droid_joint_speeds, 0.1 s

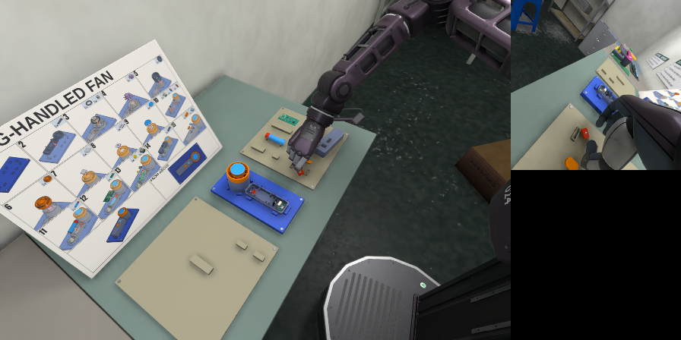R joints 104 47 -131 108 117 -22 -45, 462 -101 25, 10 1 -100, 18 98 3, 13, tips 14 22 91, 14 57 92, 6 37 63, -8 33 55, -18 33 50. Torso joints 597. Base. Camera 383 332 561, 27 -55 -79, -91 -42 -2

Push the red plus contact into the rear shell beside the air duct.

[-0.39, 0.00, 0.47, -0.52, 0.68, -0.70, -0.32, 0.85, 0.000, 0.000, 0.000, 0.000, 0.000, 0.000, 0.000, 0.000, 0.000, 0.000, 0.000, 0.000, 0.000, 0.000, 0.000, 0.000, 0.000, 0.000, 0.00]
